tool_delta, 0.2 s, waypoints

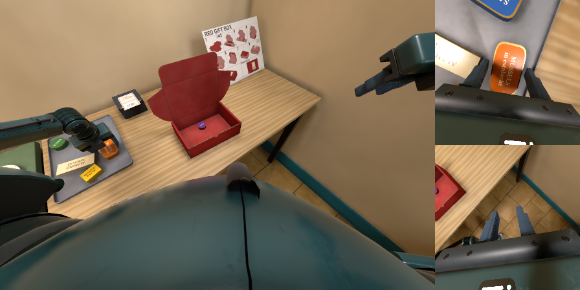R 335 185 280, 6 88 47, 100 -8 3, 33. L -466 497 348, -22 95 24, 75 0 66, 69. Base. Head 7 55. Camera 533, 0 81 58, 100 0 0

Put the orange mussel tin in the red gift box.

R500500500500500500500 L494500517500500500500 B500500500
